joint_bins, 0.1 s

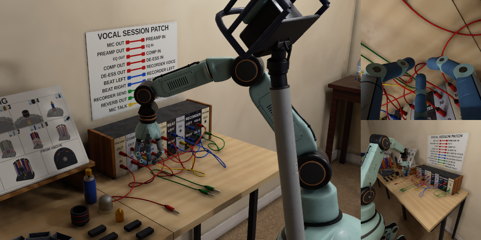R joints -31 20 83 -7 68 14, 454 258 133, 0 -1 -100, 95 32 0, 22, tips 0 -19 147, 16 9 146, -16 9 147. Torso joints 131. Base. Camera -597 1187 782, 65 -68 -33, -72 -69 0

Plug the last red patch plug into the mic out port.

123 125 138 127 121 171 39 128 128 128 128 128 128 128 128 128 128 128 128 128
